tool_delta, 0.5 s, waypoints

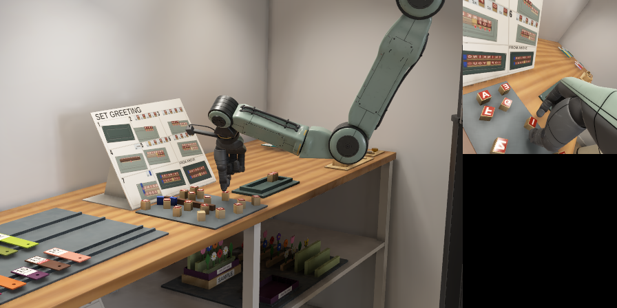R -10 508 2044, 0 100 1, 21 -1 98, 14, tips 19 33 149, 21 80 150, 8 52 90, -14 48 79. Base. Camera 1419, 0 20 98, 100 -1 0

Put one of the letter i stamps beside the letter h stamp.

R501509516501500500499t500500500i500499500m500500500r500500499 B500500499
